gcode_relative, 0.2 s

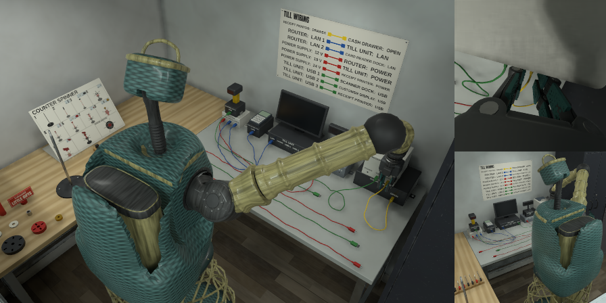R 738 -608 121, 6 -1 -100, -11 -99 0, 23. Base. Camera -584 -714 1314, 62 44 -65, 56 -83 -3

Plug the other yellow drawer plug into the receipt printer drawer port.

G91 G1 X0.0 Y0.0 Z0.0 A0.0 B0.0 C0.0 S27.0
